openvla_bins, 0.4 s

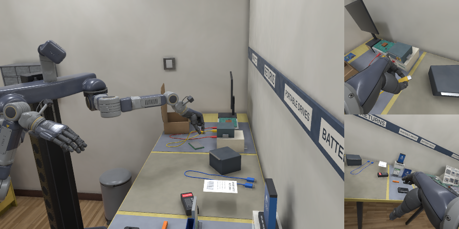R -361 122 1008, 48 79 38, 78 -19 -60, 96, tips 15 -12 123, 21 106 124, 4 106 125, -13 107 122, -28 104 102. L 150 84 1424, 33 94 0, -70 25 -67, 4, tips 17 -32 125, 16 -57 126, 7 -45 63, -10 -43 56, -22 -42 51. Base. Camera 656, -6 -95 -30

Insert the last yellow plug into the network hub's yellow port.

128 128 128 128 128 128 255 128 128 128 128 128 128 128 128 128 128 128 128 128 128 128 128 118 161 125 73 111 0 128 128 128 128 128 128 128 128 128 128 128 128 128 128 128 128 128 128
